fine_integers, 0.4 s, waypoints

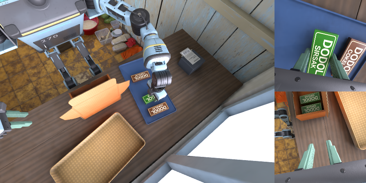R 543 -266 237, -1 37 -93, 100 1 0, 30. L 694 266 36, 0 -1 -100, 99 -11 0, 47. Base. Camera 852 -18 764, -29 28 -91, 58 81 7
54329,-26574,23701,-20070,-20165,-3801,3035,69400,26628,3597,23403,20913,-68,4730,0,0,0

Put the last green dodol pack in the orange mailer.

54272,-26591,23737,-20070,-20169,-3811,3035,67283,26254,10708,25984,17598,-61,4528,-10,0,-3
